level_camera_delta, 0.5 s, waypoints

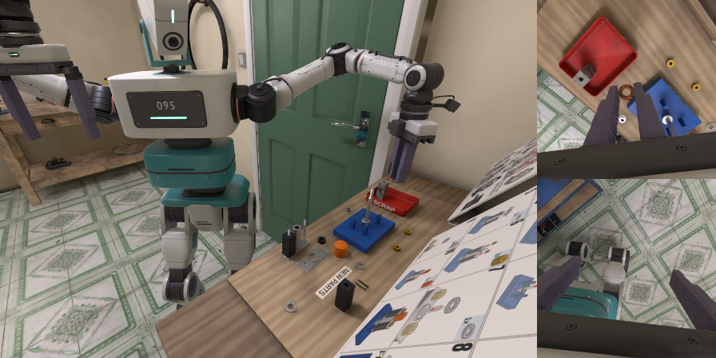R -446 151 504, 0 100 0, -100 0 6, 128. L 357 327 607, -1 100 0, 8 0 -100, 22. Camera 1309, -1 48 88, 100 2 0

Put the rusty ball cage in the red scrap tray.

R500500500500500500500 L544541535501539499479
